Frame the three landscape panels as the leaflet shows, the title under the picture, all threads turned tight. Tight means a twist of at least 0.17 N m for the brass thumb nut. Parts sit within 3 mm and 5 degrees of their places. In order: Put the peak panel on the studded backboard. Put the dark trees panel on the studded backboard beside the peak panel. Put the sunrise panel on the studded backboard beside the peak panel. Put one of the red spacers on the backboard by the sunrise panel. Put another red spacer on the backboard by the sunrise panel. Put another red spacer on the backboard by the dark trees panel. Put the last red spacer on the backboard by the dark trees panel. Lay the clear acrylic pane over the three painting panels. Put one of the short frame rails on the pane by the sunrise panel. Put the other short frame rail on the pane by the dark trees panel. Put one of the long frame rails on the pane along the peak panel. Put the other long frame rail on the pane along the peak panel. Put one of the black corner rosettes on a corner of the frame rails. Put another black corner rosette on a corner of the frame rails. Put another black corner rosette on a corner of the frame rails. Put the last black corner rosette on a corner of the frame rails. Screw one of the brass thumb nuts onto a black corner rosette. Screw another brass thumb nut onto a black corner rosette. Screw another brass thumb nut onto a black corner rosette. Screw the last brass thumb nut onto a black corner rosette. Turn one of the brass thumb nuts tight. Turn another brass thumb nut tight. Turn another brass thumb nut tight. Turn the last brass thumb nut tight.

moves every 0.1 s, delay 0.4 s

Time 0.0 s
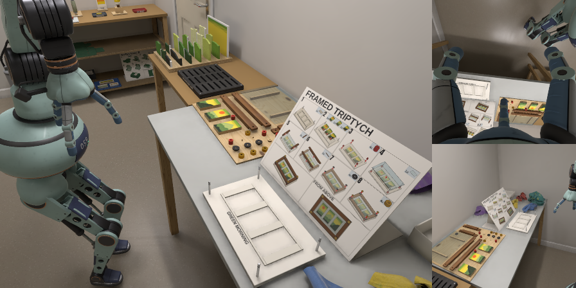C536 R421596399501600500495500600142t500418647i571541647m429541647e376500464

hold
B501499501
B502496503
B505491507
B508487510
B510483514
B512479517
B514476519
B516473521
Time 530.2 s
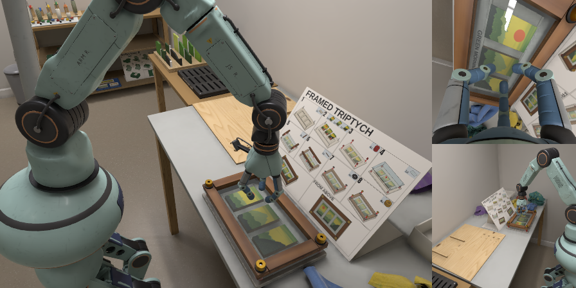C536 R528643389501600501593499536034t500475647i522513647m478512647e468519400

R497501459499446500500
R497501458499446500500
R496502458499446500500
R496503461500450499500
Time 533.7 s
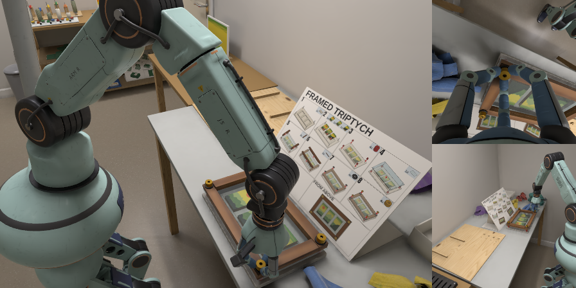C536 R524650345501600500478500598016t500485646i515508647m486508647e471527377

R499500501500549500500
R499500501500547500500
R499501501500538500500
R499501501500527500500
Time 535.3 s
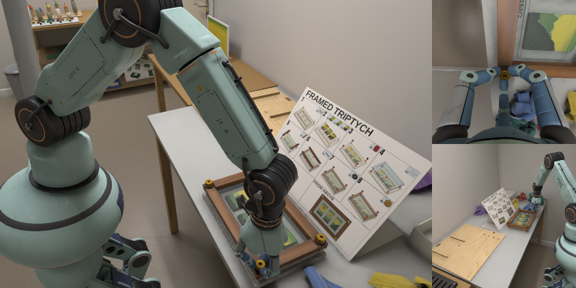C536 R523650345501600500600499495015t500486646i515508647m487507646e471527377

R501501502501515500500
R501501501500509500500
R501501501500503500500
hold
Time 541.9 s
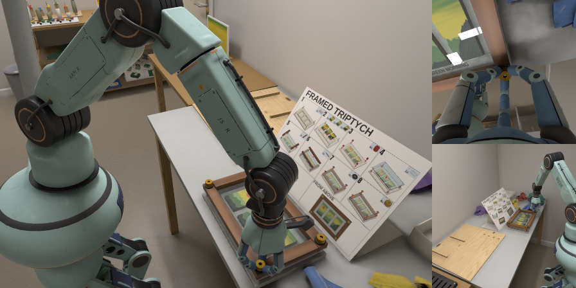C536 R524650345501600500461500408015t500487646i514508647m487510647e471527377

R500501500
hold
hold
Ri469498483m521476482
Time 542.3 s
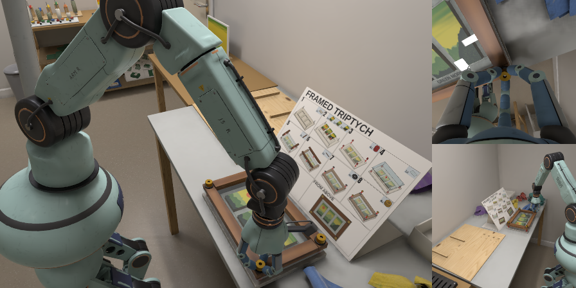C536 R524650345501600500451500413015t500487646i514507647m487511647e471527377

hold
hold
hold
Rt501515492i469499483m521475482
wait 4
Rt501515492m520474481
hold
hold
Rt500508496i484498493m513488492
Rt500501500i500500501m501500500
Rt500498500i502501500m498501500
Rt500496500i503503500m496501500
Rt500492500i506506499m493501499
Rt500492500i506506499m493501499
Ri503503500m496500500
Ri501501500m499499500
hold
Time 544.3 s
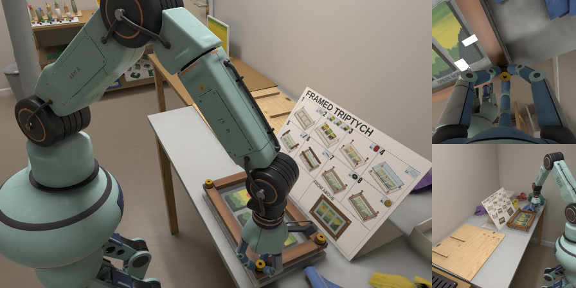C536 R524650345501600500451500413020t500484646i516507647m485513647e471527377

Rt500500501
hold
hold
hold
R500499500
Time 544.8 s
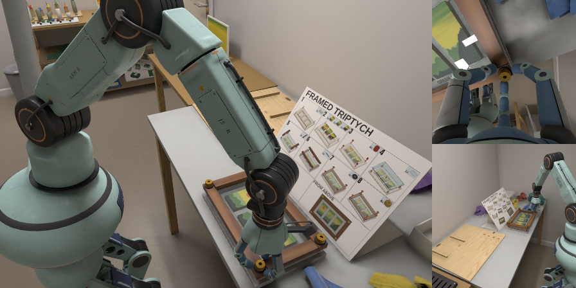C536 R524650345501600500451500413032t500477647i521512647m479512647e471527377

R499498500
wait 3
Rt500506500i495498500m504497500
hold
Rt500506500i495498500m504497500
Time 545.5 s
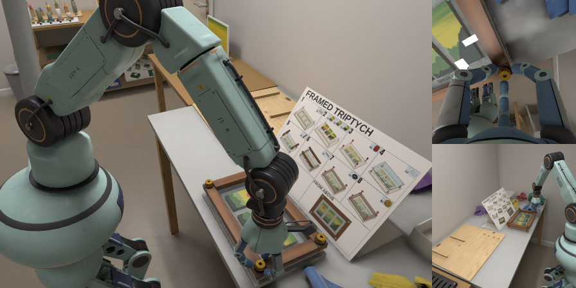C536 R524650345501600500451500413032t500477647i521512647m479512647e471527377

Rt500506500i495497500m504498500
Rt500506500i495497500m504498500
Rt500506500i500500499m502499500
Rt500507496i491494495m509495495
Rt500514492i481489489m518490489
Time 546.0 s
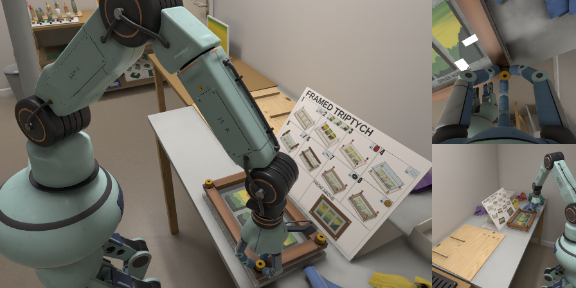C536 R524650345501600500451500413021t500483647i516510647m483509647e471527377

Rt500514492i481489489m518489489
Rt500513493i482491490
R500500500500503500500
R500500500500509500500m516490490
R500500500500513500500
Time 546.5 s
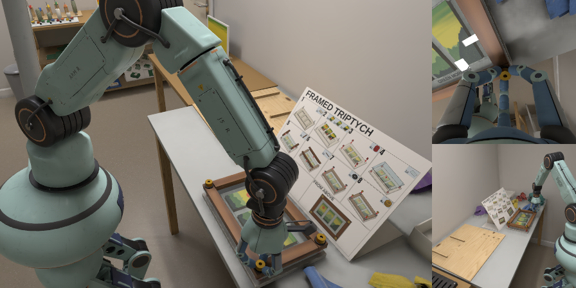C536 R524650345501600500451500413016t500487647i515508647m485509646e471527377

R500501500500514500500t500514492i479491488m518488488
R500501500500514500500t500516491i476491487m520486487
R500501500500514500500t500518489i474491484m521484485
R500501500500511500500i473492484m520483485
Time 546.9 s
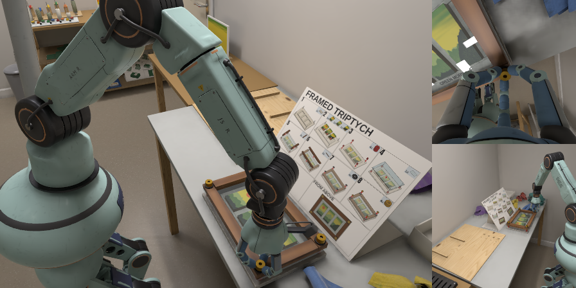C536 R524650345501600500445500416015t500487646i515507646m486509646e471527377

Rt500517490i472493484
Ri472495484
hold
hold
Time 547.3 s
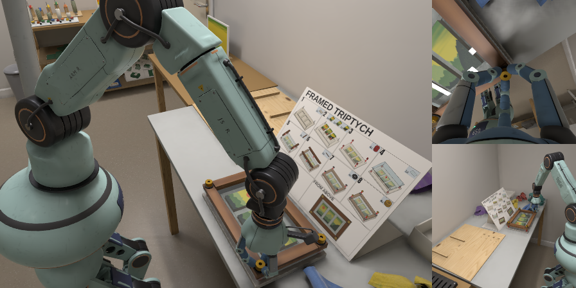C536 R524650346501600500429500429015t500488646i516505646m487510646e471527377

Ri471496484m519482485
hold
hold
Ri470496484m520486487
hold
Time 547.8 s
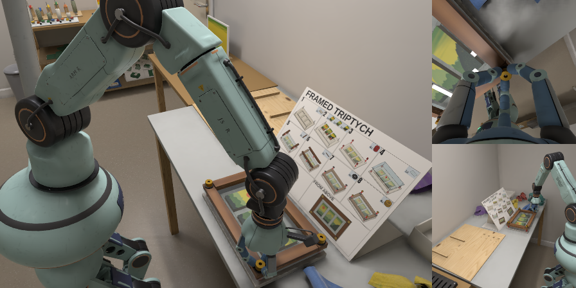C536 R524650346501600500426500432015t500488646i517505646m487510645e471527377

hold
R499501499500507500500t501516491
R500501499500513500500t501516491m521487487
R500500499501514500500
R500500499501514500500
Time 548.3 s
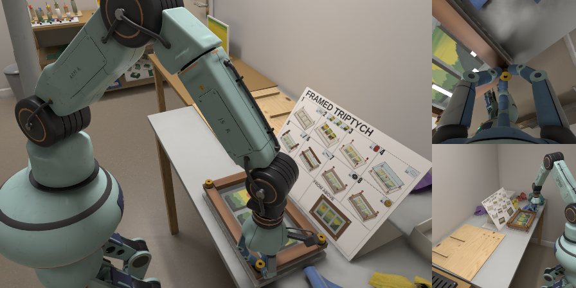C536 R524650346501600500427500432014t500488646i516507646m486507645e471527377

R500501499500509500500
R499501499500504500500
hold
Rt501516491i469495483m519485486
